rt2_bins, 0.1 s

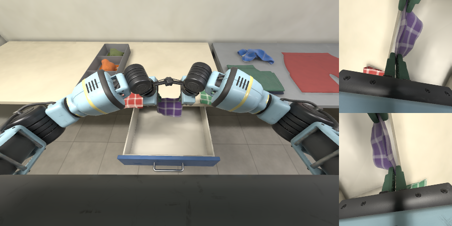R 571 -57 911, 40 16 -90, 91 1 41, 4. L 565 52 914, 41 -24 -88, -91 0 -42, 5. Base. Head 0 54. Camera 163 0 1352, 59 0 -81, 0 -100 0

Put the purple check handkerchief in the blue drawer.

0 127 129 121 128 131 128 242 128 129 121 128 130 128 246 128 128 128 128 128
